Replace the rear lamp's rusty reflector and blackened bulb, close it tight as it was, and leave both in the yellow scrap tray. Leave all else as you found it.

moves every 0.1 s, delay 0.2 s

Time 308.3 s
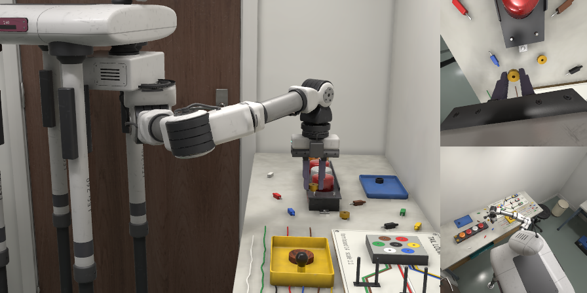C514 R560616605500600500600500503024e489571552

R503498515501446500500e511499505
R503498516500446500500e510490506
R503499516500446500500e511494506
R503501514500447501500e513506505
R503503512500447501500
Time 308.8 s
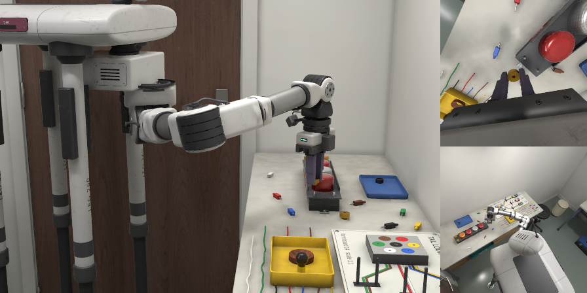C514 R562614613500600500556500583024e495568555

R503505512500451501500
R502508512500457500500
R501514509500467500500
R501519507500476500500
R501518504500486500500
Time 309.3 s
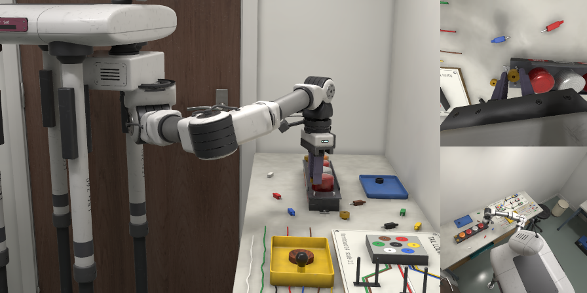C514 R563617619500600499474501597024e501573557

R500514502
R500507500
R500503500
hold
hold
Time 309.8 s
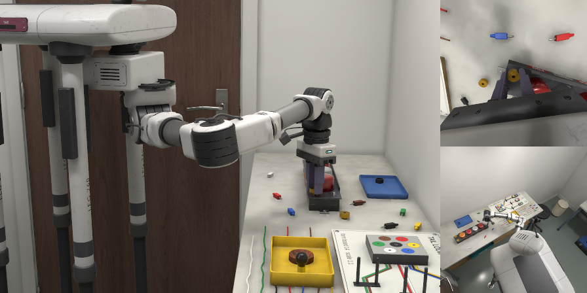C514 R563623620501600499458501591024e502577557

R500502500500525500500
R500502500500550500500
R500502500500563500500
R500502500500564499500
R500502500499564499500
R500502500499564500500
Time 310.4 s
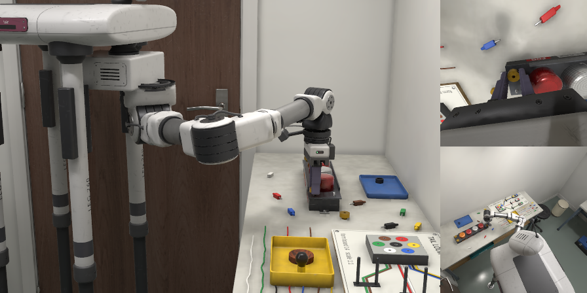C514 R563623620500600500511500599024e502575557

R500502500500564500500
R500502500500564499500
R500502500499564500500
R500502500499564500500
R500502500499565499500e498493500
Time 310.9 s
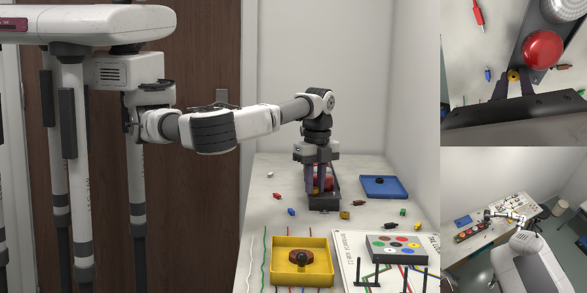C514 R563624620499600500594501534023e501570557

R501502500499565499500
R501502500500564499500
R501502500500564499500
R501502500499564499500
R501502500499564499500
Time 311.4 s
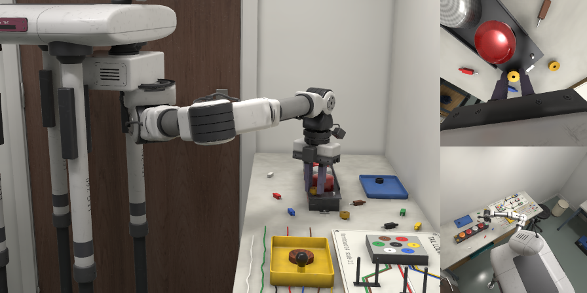C514 R563624620499600501571501430023e500565558

R501502499499564499500
R501502499499565499500
R501502499499565499500
R501501499499564499500
R501502499499564500500e500493502
